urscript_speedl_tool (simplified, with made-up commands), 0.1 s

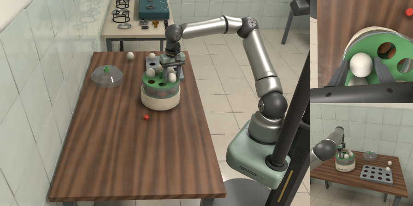R 84 716 1173, 0 100 0, -96 0 -29, 51. Base. Camera 872, 0 60 80, 100 0 0

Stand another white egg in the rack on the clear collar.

speedl(in_tool([-0.002, -0.002, -0.038, 0.00, 0.00, 0.00]), a=5)
rq_move(137)
set_base([0.000, 0.000, 0.00])
